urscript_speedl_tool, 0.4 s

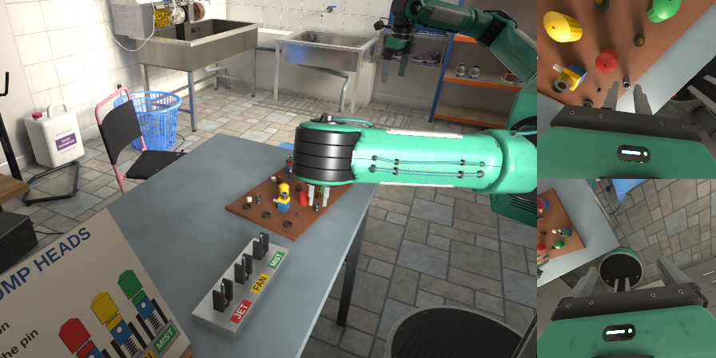R 419 325 1254, 0 100 0, 66 0 75, 110. L 159 596 911, 1 100 0, 100 -1 -9, 27. Camera 642, 2 50 86, 100 -3 0

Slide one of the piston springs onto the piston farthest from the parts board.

speedl(in_tool([0.000, 0.000, 0.000, 0.00, 0.00, 0.00]), a=5) # right
rq_move(0) # right
speedl(in_tool([0.002, 0.000, 0.034, 0.00, 0.00, 0.00]), a=5) # left
rq_move(192) # left
